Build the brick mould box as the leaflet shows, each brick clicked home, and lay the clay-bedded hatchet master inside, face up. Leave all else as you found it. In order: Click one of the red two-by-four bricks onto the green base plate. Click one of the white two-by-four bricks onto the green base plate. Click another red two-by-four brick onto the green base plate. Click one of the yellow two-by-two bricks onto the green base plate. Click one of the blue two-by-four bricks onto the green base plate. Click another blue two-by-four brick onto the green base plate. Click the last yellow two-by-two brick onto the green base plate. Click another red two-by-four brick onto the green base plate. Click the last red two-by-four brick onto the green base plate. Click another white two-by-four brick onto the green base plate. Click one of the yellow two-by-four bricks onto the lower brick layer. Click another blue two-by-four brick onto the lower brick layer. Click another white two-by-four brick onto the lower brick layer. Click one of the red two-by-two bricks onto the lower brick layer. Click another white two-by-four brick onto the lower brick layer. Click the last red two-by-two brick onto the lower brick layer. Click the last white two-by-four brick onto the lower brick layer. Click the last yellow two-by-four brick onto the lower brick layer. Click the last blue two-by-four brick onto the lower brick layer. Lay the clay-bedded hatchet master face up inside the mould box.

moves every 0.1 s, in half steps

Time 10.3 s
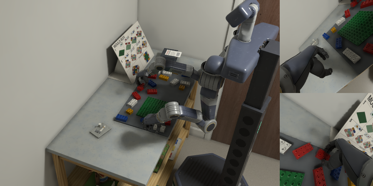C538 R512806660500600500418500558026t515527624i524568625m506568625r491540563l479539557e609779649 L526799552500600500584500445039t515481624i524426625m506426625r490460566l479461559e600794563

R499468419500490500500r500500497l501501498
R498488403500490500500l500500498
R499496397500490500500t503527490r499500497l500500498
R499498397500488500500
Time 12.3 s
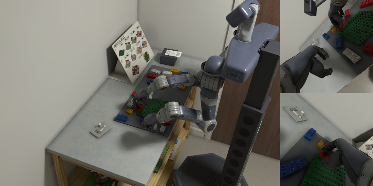C538 R510806606499600500408499540021t515530625i524566626m507567627r490540566l479539559e603772631 L526799552500600500584500445039t515481624i524426625m506426625r490460566l479461559e599794563

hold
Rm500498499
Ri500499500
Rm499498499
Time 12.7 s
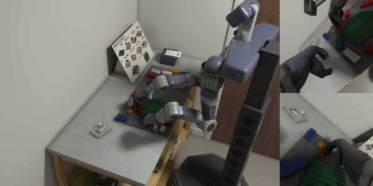C538 R510806606499600500408499540019t515530624i524564626m507565626r490540566l479539559e603772631 L526799552500600500584500445039t515481624i524426625m506426625r490460566l479461559e600794563

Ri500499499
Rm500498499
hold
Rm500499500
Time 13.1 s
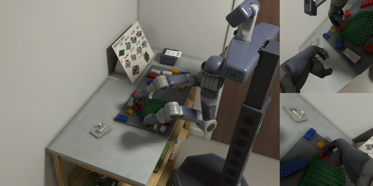C538 R510806606499600500408499540018t515530624i524563625m506563625r490540566l479539559e604772631 L526799552500600500584500445039t515481624i524426625m506426625r490460566l479461559e600794563

hold
R503494501i499501501
R503488501t500495500i499505501m500504500
R502482506t500489500i500511500m500511500
